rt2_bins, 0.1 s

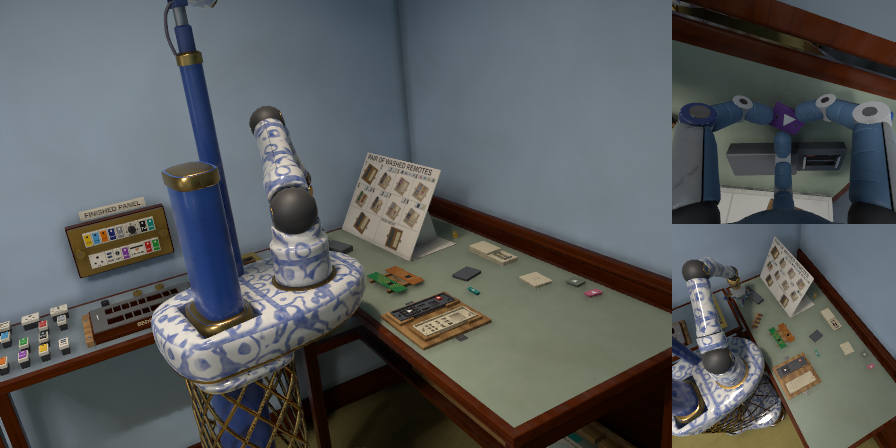R 321 451 27, 0 1 -100, 36 93 1, 26, tips 0 -20 132, 19 10 133, -20 10 133. Base. Camera -507 -1152 760, 48 81 -34, 83 -54 -13

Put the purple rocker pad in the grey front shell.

0 128 125 133 128 128 129 234 128 128 128 128 128 128 128 128 128 128 128 128
